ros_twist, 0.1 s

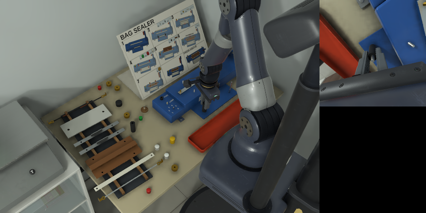R 349 -121 54, 0 0 -100, 94 -35 0, 18. Base. Camera -176 714 1185, 44 -47 -76, -73 -68 0

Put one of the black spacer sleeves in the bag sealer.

twist: {linear: {x: -0.003, y: 0.001, z: -0.012}, angular: {x: 0.00, y: 0.00, z: 0.00}}
gripper: {position: 0.000}
cmd_vel: {linear: {x: 0.000, y: 0.000}, angular: {z: 0.00}}
